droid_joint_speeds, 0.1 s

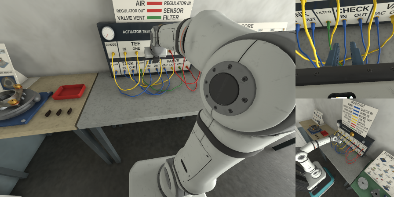R joints -4 -3 103 -4 38 5, 599 25 1022, 67 0 -74, 1 -100 1, 23. Torso joints 243. Base. Camera 5 139 1278, 72 -10 -69, -14 -99 0

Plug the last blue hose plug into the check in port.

[-0.01, -0.28, -0.27, 0.06, 0.83, -0.06, 0.79, 0.000, 0.000, 0.000, 0.00]
